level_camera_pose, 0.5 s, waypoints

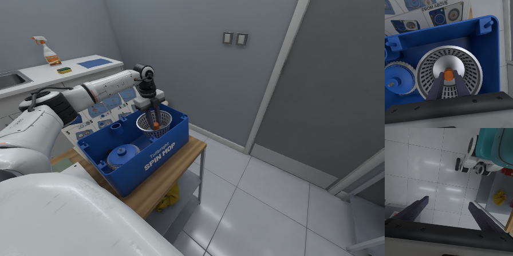R 378 248 -64, 0 100 0, -83 0 56, 128. L -184 440 545, 0 100 0, 65 0 76, 30. Base. Head 34 40. Camera 569, 0 64 76, 100 0 0
R595562234500600500417500556128 L454610386500600500565500576030 B500500500 E500500

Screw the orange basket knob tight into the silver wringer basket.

L454611386500600500599500514024
